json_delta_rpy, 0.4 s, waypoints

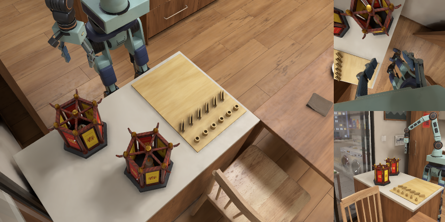R 267 -334 329, 0 0 -100, -81 -58 0, 89. Base. Camera 1043 -599 1190, -37 37 -85, 66 75 4

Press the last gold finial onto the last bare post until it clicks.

{"done": true}
